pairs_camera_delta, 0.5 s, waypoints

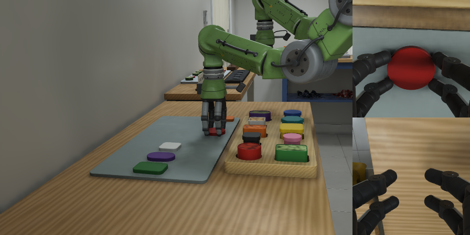R 330 -175 1474, 5 97 24, -27 25 -93, 31, tips 18 -24 147, 18 24 146, -18 24 146, -18 -24 146. L 114 32 1168, 5 97 25, -27 25 -93, 46, tips 18 31 147, 18 -31 147, -18 -30 147, -18 30 147. Base. Camera 342, -5 -97 -24

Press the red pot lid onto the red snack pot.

R: position x=-1 y=+0 z=+0 grip=+1 thumb thumb_x=+0 thumb_y=+0 thumb_z=+0 index index_x=+0 index_y=+0 index_z=+0 middle middle_x=+0 middle_y=+0 middle_z=+0 ring ring_x=+0 ring_y=+0 ring_z=+0 | L: position x=+2 y=-23 z=-29 rotation rx=-0.3 ry=+0.1 rz=-0.1 grip=-15 thumb thumb_x=+0 thumb_y=-6 thumb_z=-2 index index_x=+0 index_y=+5 index_z=-2 middle middle_x=+0 middle_y=+6 middle_z=-2 ring ring_x=+0 ring_y=-1 ring_z=-1
